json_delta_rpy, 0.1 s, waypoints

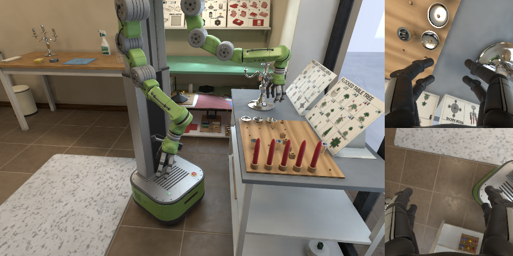R 341 -328 712, -20 -34 -92, -75 66 -8, 126, tips 18 -74 147, 18 74 147, -18 74 147, -18 -74 147. L 525 415 859, 0 -1 -100, -84 55 0, 55, tips 18 36 147, 18 -35 147, -18 -36 147, -18 36 147. Base. Camera 993 -865 1379, -57 66 -49, 76 65 -1

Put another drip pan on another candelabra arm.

{"right": {"position": {"x": -0.1, "y": 0.3, "z": 0.2}, "rotation": {"roll": 0.0, "pitch": 0.0, "yaw": -0.7}, "thumb": {"thumb_x": 0.0, "thumb_y": 0.1, "thumb_z": 0.0}, "index": {"index_x": 0.0, "index_y": -0.1, "index_z": 0.1}, "middle": {"middle_x": 0.0, "middle_y": -0.1, "middle_z": 0.1}, "ring": {"ring_x": 0.0, "ring_y": 0.1, "ring_z": 0.0}}, "left": {"position": {"x": -8.4, "y": -26.4, "z": -18.7}, "rotation": {"roll": -0.3, "pitch": -0.2, "yaw": -1.8}, "thumb": {"thumb_x": 0.0, "thumb_y": 0.2, "thumb_z": 0.0}, "index": {"index_x": 0.0, "index_y": -0.3, "index_z": 0.0}, "middle": {"middle_x": 0.0, "middle_y": -0.3, "middle_z": 0.0}, "ring": {"ring_x": 0.0, "ring_y": 0.3, "ring_z": 0.0}}, "base": {"forward": 0.1, "left": -0.1, "turn_left": 0.0}}
